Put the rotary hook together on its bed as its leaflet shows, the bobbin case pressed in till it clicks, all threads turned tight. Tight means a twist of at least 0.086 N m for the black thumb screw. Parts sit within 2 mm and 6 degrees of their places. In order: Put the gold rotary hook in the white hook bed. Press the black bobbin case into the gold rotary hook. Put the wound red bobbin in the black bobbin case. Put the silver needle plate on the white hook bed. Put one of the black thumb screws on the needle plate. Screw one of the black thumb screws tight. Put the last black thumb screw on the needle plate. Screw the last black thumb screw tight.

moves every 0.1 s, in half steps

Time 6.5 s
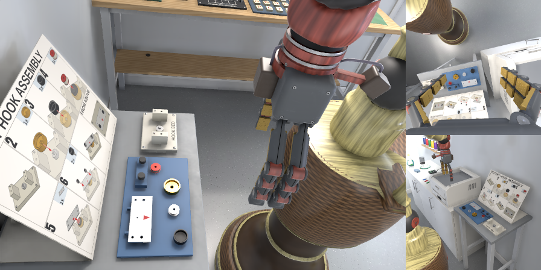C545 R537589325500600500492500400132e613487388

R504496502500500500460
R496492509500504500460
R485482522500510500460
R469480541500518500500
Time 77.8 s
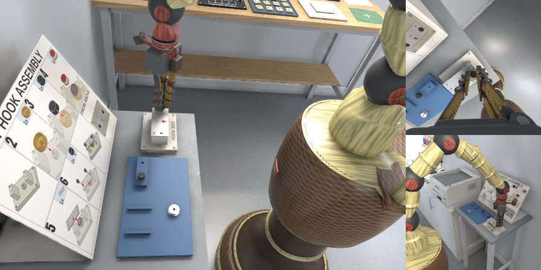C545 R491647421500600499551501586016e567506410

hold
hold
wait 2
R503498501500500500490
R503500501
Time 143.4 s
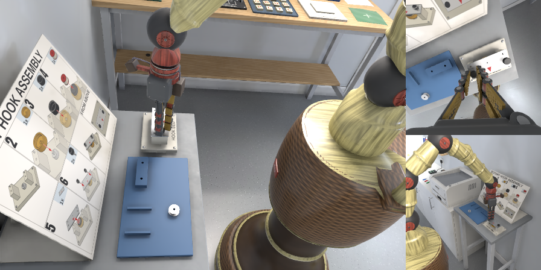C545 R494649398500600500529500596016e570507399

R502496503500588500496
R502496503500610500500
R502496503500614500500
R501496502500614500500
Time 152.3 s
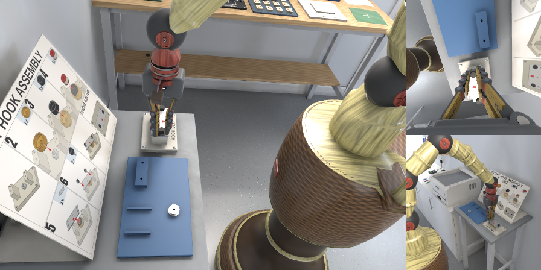C545 R494649398500600500401500515015e570508399

R500496504501598502500
R500496504500578500500
R500496504500546500500
hold
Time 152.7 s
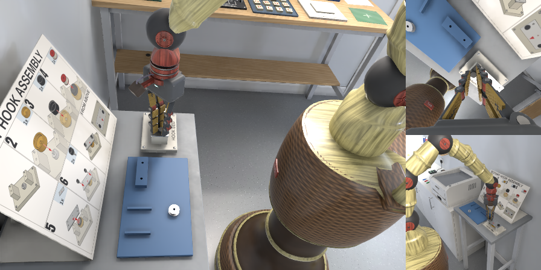C545 R494649398501600500423501564016e570508399

hold
hold
R503496501500500500500
hold
hold
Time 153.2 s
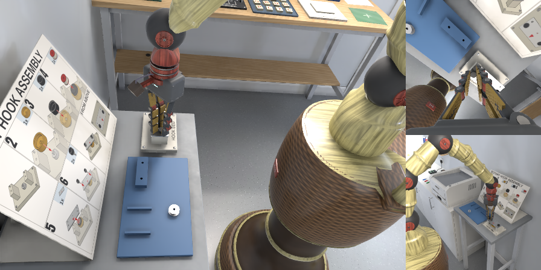C545 R494649398501600500424501565015e570508399

hold
R502496503500500500511
hold
hold
hold
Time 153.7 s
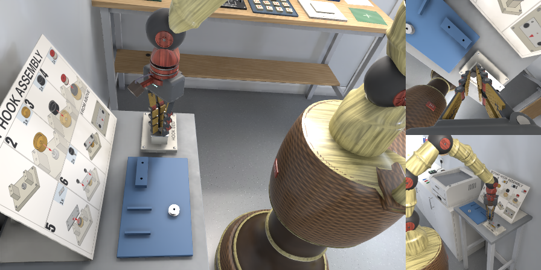C545 R494649398501600500424501565017e570508399

hold
R503498501
hold
hold
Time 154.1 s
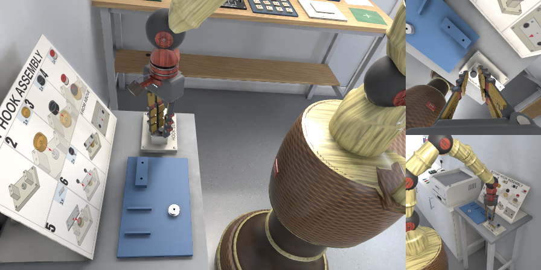C545 R494649398501600500424501565027e570508399

hold
hold
R502478503501500502500
R502458503501500502533
R506436503
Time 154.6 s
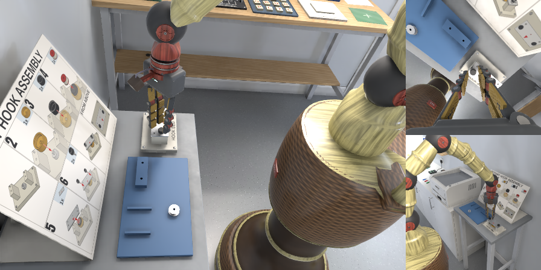C545 R494644398500600500424500565027e572506399

R513426502
R522420501
R533424501
R539434503
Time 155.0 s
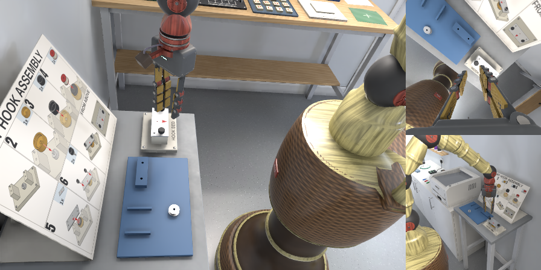C545 R499629398499600500424499565038e583499399

R539448503
R534462503
R526472501
R514482501
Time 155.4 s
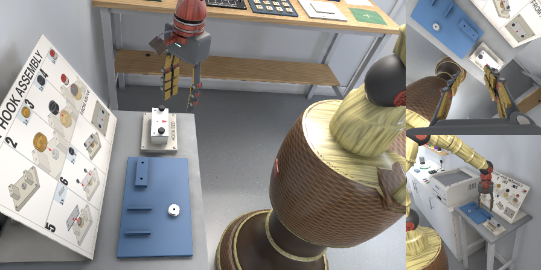C545 R505622398500600500424499565060e592495400

hold
hold
hold
hold
R504496502
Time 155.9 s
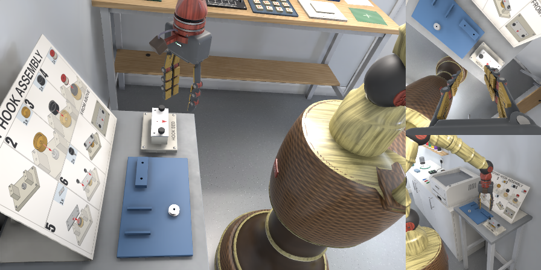C545 R505622398500600500424500565060e592495400

hold
hold
hold
hold
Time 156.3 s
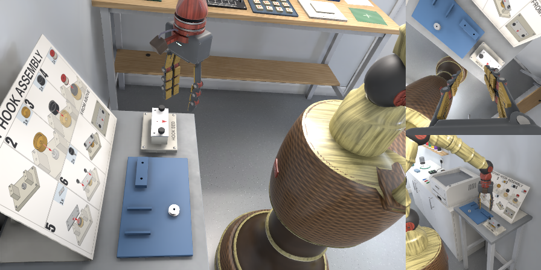C545 R505622398500600500424500565060e592495400

hold
hold
hold
hold
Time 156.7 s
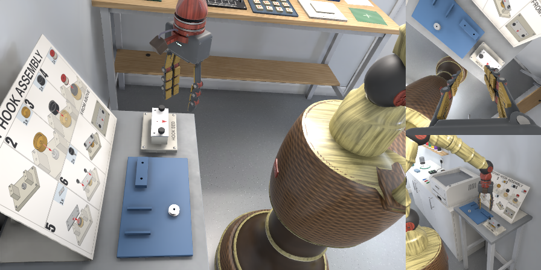C545 R505622398500600500424500565060e592495400

done
